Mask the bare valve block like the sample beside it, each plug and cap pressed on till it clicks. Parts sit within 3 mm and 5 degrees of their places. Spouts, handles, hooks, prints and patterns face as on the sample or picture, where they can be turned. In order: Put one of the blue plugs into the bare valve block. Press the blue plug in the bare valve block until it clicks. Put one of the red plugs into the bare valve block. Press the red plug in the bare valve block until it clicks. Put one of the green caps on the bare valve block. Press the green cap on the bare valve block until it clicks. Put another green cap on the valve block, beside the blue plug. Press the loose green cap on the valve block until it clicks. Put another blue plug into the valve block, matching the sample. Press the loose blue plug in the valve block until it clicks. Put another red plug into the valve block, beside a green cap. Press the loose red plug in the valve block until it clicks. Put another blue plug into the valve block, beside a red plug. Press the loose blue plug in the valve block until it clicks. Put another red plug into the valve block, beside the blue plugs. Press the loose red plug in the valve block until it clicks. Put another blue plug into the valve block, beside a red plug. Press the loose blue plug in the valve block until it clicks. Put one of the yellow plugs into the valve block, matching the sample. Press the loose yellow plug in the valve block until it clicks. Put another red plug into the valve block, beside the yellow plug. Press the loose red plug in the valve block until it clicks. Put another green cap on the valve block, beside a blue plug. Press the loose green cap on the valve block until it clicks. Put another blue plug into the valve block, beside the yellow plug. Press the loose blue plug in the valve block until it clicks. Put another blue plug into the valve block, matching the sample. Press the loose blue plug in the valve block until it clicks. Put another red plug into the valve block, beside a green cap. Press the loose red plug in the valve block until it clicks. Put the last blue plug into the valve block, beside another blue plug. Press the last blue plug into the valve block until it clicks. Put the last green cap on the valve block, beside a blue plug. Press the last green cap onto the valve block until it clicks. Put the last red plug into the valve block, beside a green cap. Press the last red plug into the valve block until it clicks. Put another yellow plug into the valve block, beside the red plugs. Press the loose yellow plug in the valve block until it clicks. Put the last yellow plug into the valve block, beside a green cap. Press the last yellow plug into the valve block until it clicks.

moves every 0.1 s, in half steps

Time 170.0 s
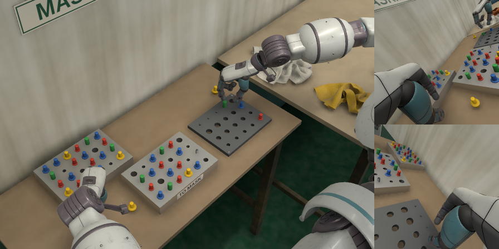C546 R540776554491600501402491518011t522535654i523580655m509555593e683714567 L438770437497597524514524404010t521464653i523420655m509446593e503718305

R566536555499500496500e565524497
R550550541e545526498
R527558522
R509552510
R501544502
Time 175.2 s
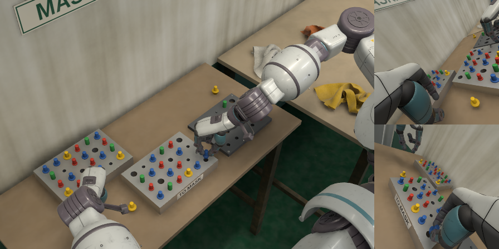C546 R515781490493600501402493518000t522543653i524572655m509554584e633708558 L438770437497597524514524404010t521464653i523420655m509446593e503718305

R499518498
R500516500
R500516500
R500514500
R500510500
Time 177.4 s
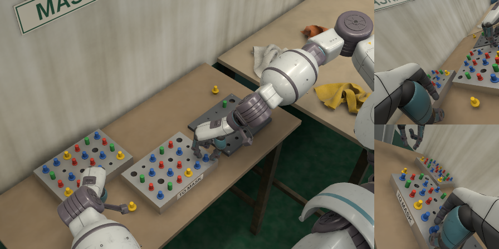C546 R515785490493600501402493518011t521536653i523580655m509555590e633711558 L438770437497597524514524404010t521464653i523420655m509446593e503718305

R488456503502500508500m500500502
R476472504503500510500
R474498503500500508500m500499502
R482518503
R496528501501500502500
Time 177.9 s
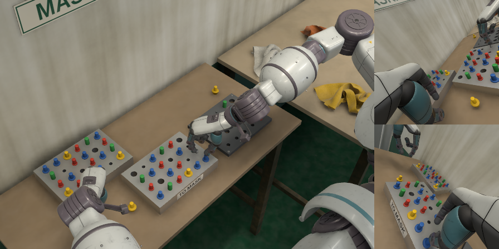C546 R510779491487599502403487518012t521535653i523580655m509554593e632710558 L438770437497597524514524404010t521464653i523420655m509446593e503718305

R504536501t500501500
R502540501
hold
R493524504t501496502e499506502
R489500505e499490498
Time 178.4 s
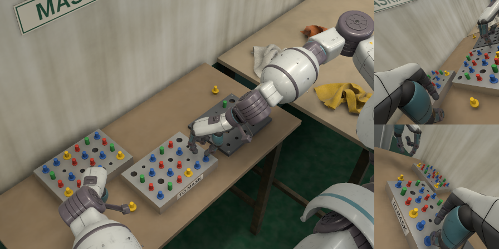C546 R512780490487599502402487518008t521539652i523580655m509554593e632710558 L438770436496597524514524404010t521464653i523420655m509446593e503718305

R489488505t501495502
R495490503
R502494499t500500499
Rt500501499
hold
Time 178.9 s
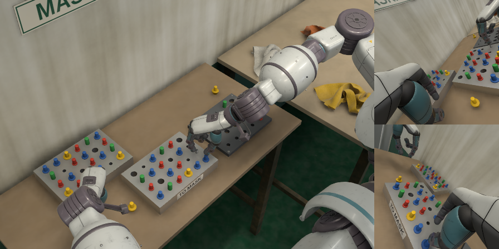C546 R510778491486599502403486518011t522535653i523580655m509554593e632709558 L438770437496597524514524404010t521464653i523420655m509446593e503718305

hold
hold
hold
L500502500
hold
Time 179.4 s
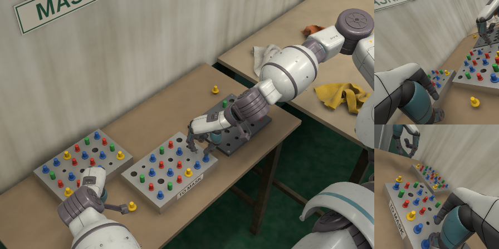C546 R510778491486599502403486518011t522536653i523580655m509554593e632709558 L438770437497597524514524404010t521464653i523420655m509446593e503718305

hold
hold
R507490517
R512482538
R522484567499500498500
R531494587e570498521
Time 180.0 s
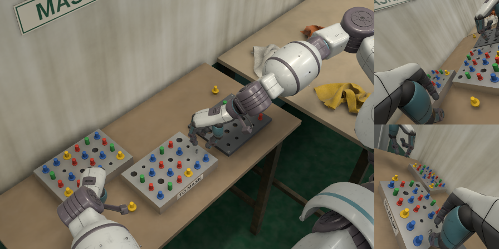C546 R513776498487599503403487518011t522536653i523580655m509554593e638708560 L438771436497597524514524404010t521464653i523420655m509446593e503718305

R535500602499500496500e580498522
R536502604e580502520
R533500603499500496500e573504516
R533500601e572504514 L500500500
R535502600499500496500e567508511
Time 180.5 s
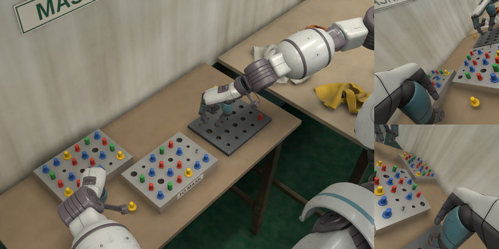C546 R522776524489599502402489518011t522536653i523580655m509554593e658709565 L438771437497597524514524404010t521464653i523420655m509446593e503718305

R533500603e562506508
R535502600499500496500e558512507
R533500603e557508506
R534510598499500498500e551516505
R531518593499500498500e540516504
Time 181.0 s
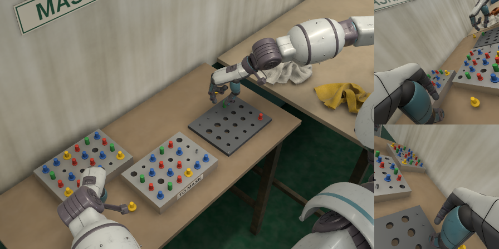C546 R531776550491600501402491518011t522536653i523580655m509554593e673711567 L438770437496597524514524404010t521464653i523420655m509446593e503718305

R526538574499500496500
R519550555
R510556530
R503552512
R500540500e494510502
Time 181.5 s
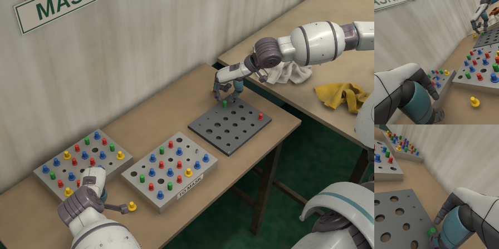C546 R535788563493600501402493518011t522536653i523580655m509554593e678719568 L438771437497597524514524404010t521464653i523420655m509446593e503718305

R499528498e496508501
R499512498e498504501
hold
hold
hold
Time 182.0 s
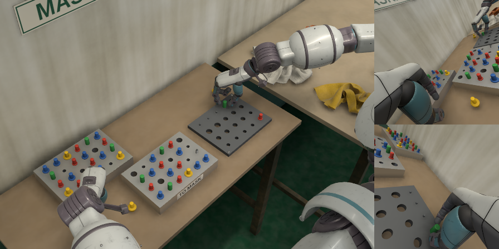C546 R535792563493600501402493518011t522536653i523580655m509554593e677720568 L438770437497597524514524404010t521464653i523420655m509446593e503718305

Ri500496499
Rt500504500i501493499
Ri501494500
Ri500496500
Rt499503500i500496500
Rt499503500i500495500
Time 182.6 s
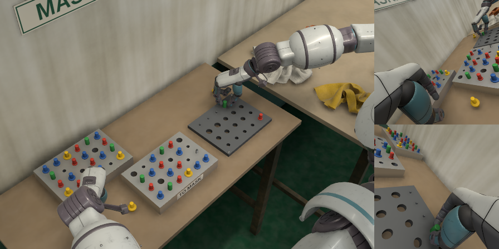C546 R535792563493600501402493518004t522540653i524573655m509554593e677720568 L438770437497597524514524404010t521464653i523420655m509446593e503718305

Rt500504500
Rt501502499i501498499m500500499
R500502500t501504499i501497498m500500496
Rm500499496
R500500500t501506499i501494499m500499496
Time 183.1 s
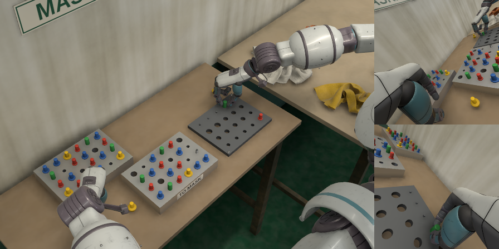C546 R535792563493600501402493518002t521541653i525572654m509554590e677720568 L438771437497597524514524404010t521464653i523420655m509446593e503718305

R500494500m500500496
R500490500
R500482500m500500496
R500474500
R500462500m500501497
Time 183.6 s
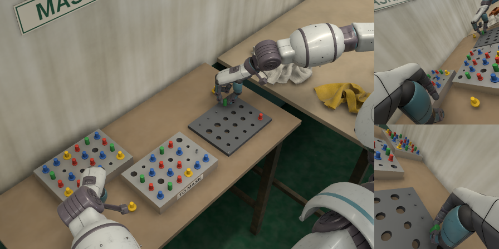C546 R535788563493600501402493518001t521541653i525571655m509554585e677718568 L438771437497597524514524404010t521464653i523420655m509446593e503718305

R499452496
R489444476e490466494
R478446450
R467462424
R461482409e447476493
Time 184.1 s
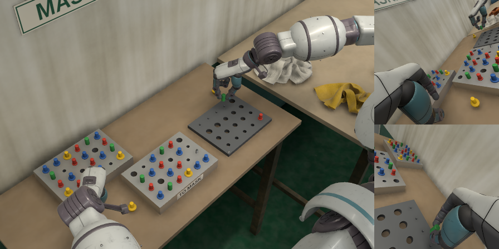C546 R531776554493600501402492518002t521541653i525571655m509555583e674712567 L438770437496597524514524404010t521464653i523420655m509446593e503718305

R457496400e436478492
R456498398e433480491
R458500397500500500500e431486489
R459500399e426488486
R458500397e426488485
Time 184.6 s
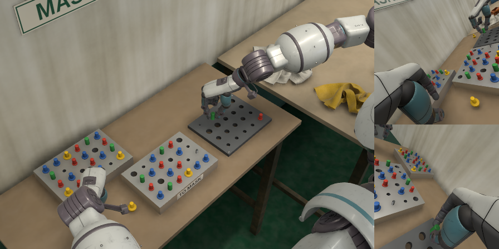C546 R520776527493600501402493518002t521541653i525571655m509555583e656707564 L438771437497597524514524404010t521464653i523420655m509446593e503718305

R457498400e420488480
R459502401e422488477
R460500405t502506499
R465500416
R474504432
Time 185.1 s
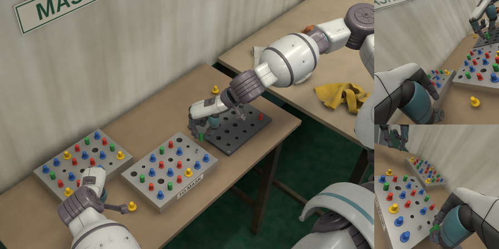C546 R510776503493600501402493518002t522541653i525571655m509555583e637705558 L438771437497597524514524404010t521464653i523420655m509446593e503718305

R483512461
R494520485e482508494
R500516500e496504499
hold
R500500500
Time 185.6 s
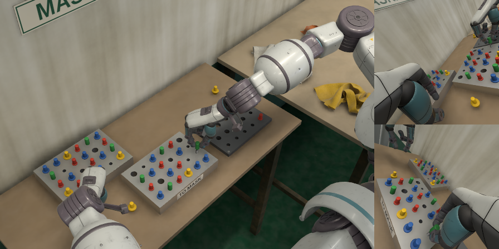C546 R508778498493600501402493518001t522541653i525571655m509555583e632705557 L438770437496597524514524404010t521464653i523420655m509446593e503718305

hold
hold
hold
L500498500
hold
hold
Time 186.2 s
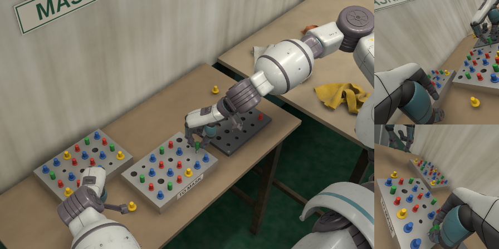C546 R508779498493600501402493518001t522541653i525571655m509555583e632706557 L438770437497597524514524404010t521464653i523420655m509446593e503718305

hold
R500506500
R498510501
R498512501
R498512501
R500514500
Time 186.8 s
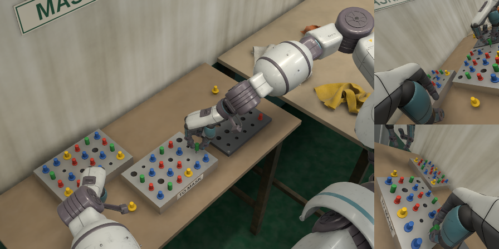C546 R508781498493600501402493518001t522541653i525571655m509555583e632707557 L438770437497597524514524404010t521464653i523420655m509446593e503718305

R500512500
hold
R500502500
hold
hold
R500506500t501503499i500497499
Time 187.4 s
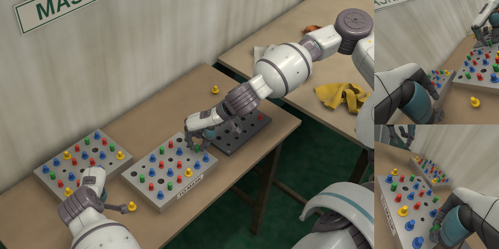C546 R508782498493600501402493518001t522541653i525571655m509555583e631708557 L438770437497597524514524404010t521464653i523420655m509446593e503718305

R500510500t500501500i500499500
R500512500t500499500i500501500
R500510500t500499500
Rt500499500i500501500
Rt500499500i500501500
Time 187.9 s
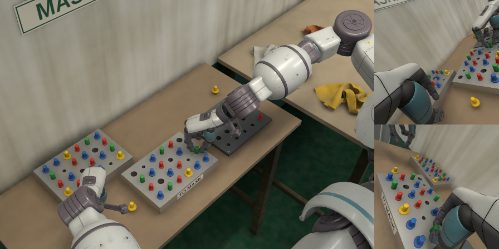C546 R508785498493600501402493518004t522539654i525573656m509555583e631710558 L438770437497597524514524404010t521464653i523420655m509446593e503718305

Rt500495500i499506500m500500501
Rt500494500i499507500m500499505
Rt500496500m500500507
Rt500500499m500500506
Ri499501499m500499504
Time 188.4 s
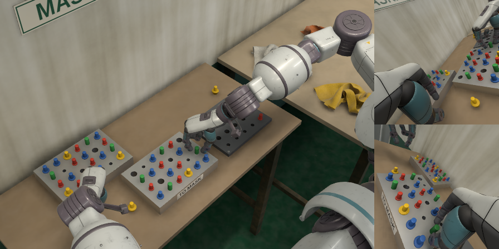C546 R508785498493600501402493518012t521535654i524580656m509554589e631710558 L438770437497597524514524404010t521464653i523420655m509446593e503718305

R500496500t500502500m499500503
R498474501501502504500e506482498
R494452502502502508500e512472499
R484456502503500510500m500500501
R473482501502500508500
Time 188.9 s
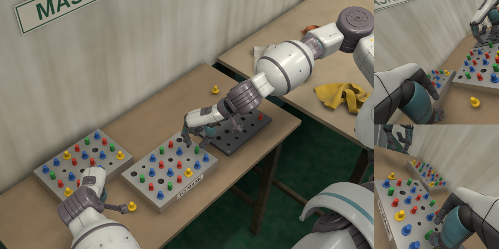C546 R506778498489599502402489518010t522536653i523580655m508554592e632706557 L438770437497597524514524404010t521464653i523420655m509446593e503718305

R476508502502500506500
R488524501
R502530499
R506538500
R502538501t500499500
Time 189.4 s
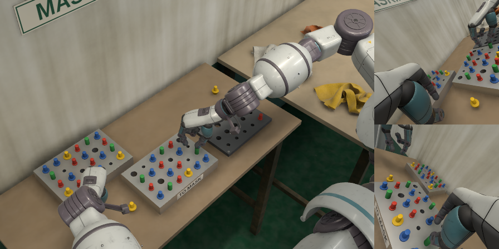C546 R504779498486599502403486518007t521540652i523580655m508554593e630709557 L438770436496597524514524404010t521464653i523420655m509446593e503718305

R497534503500500500500t501496501e499514502
R491512504t501494502e498500499
R489490505t501493502e501486498
R492486502t501493502e502494499
Rt500497501e502494499
